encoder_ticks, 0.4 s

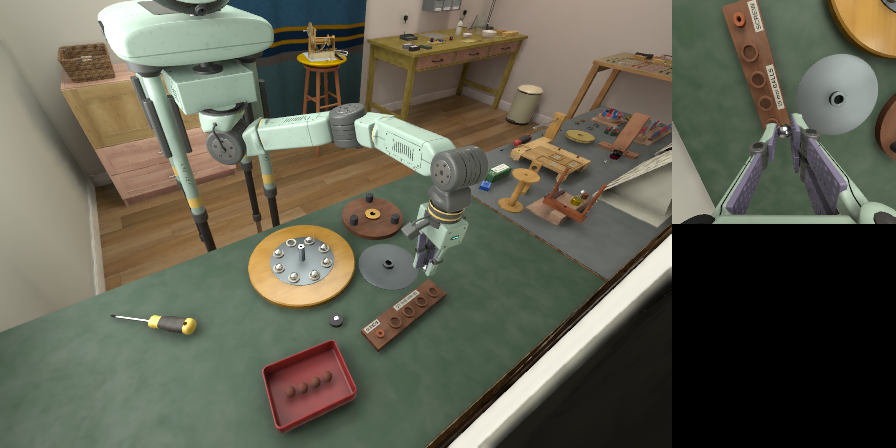R joints -49 103 87 59 80 99 90, 837 207 105, 1 0 -100, -98 19 -1, 16. Torso joints 599. Base. Camera 1083 -218 619, -61 43 -67, 56 83 2
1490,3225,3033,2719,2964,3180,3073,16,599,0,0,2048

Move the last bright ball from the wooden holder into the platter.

1361,3237,2986,3009,2914,3170,2903,10,599,0,0,2048
